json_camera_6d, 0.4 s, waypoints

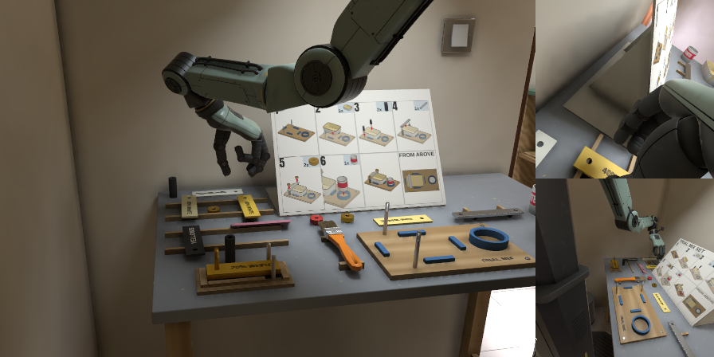R -67 -25 1174, -4 90 43, 97 -6 22, 38, tips 20 27 149, 31 85 150, 8 85 150, -14 49 80. Base. Camera 472, 1 -94 -33
{"arm": {"position": [-0.067, -0.025, 1.174], "rotation": [-0.221, -0.431, 0.875, 0.974, -0.060, 0.217], "gripper": 0.038, "thumb": [0.020, 0.027, 0.149], "index": [0.031, 0.085, 0.150], "middle": [0.008, 0.085, 0.150], "ring": [-0.014, 0.049, 0.080]}, "base": [0.000, 0.000, 0.000]}

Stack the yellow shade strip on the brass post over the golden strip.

{"arm": {"position": [-0.067, -0.028, 1.178], "rotation": [-0.203, -0.439, 0.875, 0.978, -0.054, 0.200], "gripper": 0.038, "thumb": [0.020, 0.027, 0.149], "index": [0.031, 0.085, 0.150], "middle": [0.008, 0.084, 0.150], "ring": [-0.013, 0.049, 0.080]}, "base": [0.000, 0.000, 0.000]}
